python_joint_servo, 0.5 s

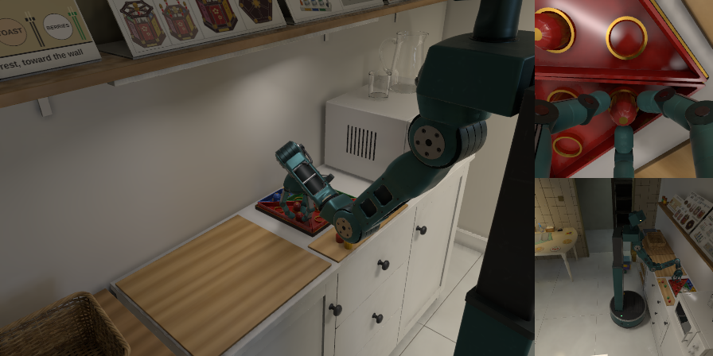R joints -1 28 90 -36 -96 -126, 551 -58 836, 0 0 -100, -44 90 0, 29, tips 0 -23 152, 20 11 152, -20 12 152. Torso joints 626. Base. Camera -306 685 1568, 71 -52 -47, -60 -80 -4
arm.servo_j([-0.011, 0.491, 1.563, -0.620, -1.684, -2.207])
arm.gripper.move(0.029)
arm.move_thumb(0.000, -0.023, 0.152)
arm.move_index(0.020, 0.011, 0.152)
arm.move_middle(-0.020, 0.012, 0.152)
torso.move(0.626)
base.move(0.000, 0.000, 0.000)

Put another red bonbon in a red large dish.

arm.servo_j([0.042, 0.504, 1.664, -0.618, -1.762, -2.291])
arm.gripper.move(0.033)
arm.move_thumb(0.000, -0.025, 0.153)
arm.move_index(0.021, 0.012, 0.152)
arm.move_middle(-0.021, 0.012, 0.152)
